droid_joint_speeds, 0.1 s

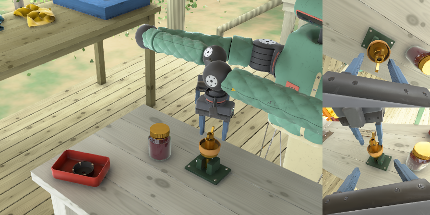R joints 98 58 -78 139 -115 59 52, 625 -95 167, 64 52 -56, 63 -78 0, 89. L joints 106 28 -86 102 106 -98 -83, 717 -11 152, 0 0 -100, 36 -93 0, 63. Torso joints 563. Camera 1557 630 902, -58 -61 -53, -72 69 0

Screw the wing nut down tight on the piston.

[0.00, 0.00, 0.00, 0.00, 0.00, 0.00, 0.00, 0.20, 0.04, 0.23, 0.02, 0.33, 0.03, 0.07, 0.37, 0.43, 0.002]
